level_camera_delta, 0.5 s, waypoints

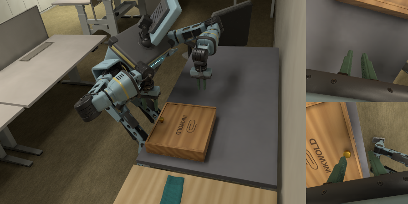R -123 848 1158, 0 100 0, -94 0 34, 50. L 164 904 1375, 1 100 0, -94 1 35, 20. Base. Camera 1017, -8 57 82, 99 13 0

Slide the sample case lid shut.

R481492495501501500500 L500500500500500500500 B500500500
